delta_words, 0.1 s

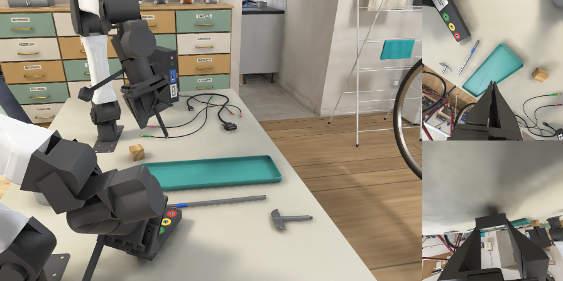R -128 439 437, 25 68 68, -94 0 35, 54. L -163 304 682, 32 95 -4, -56 22 80, 3. Camera 477, 0 46 89, 100 0 0

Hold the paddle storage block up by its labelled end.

R right 13 up 33 away 14 tipnear 3 ccw 7 tipright 2 close 10 L right 0 close 3
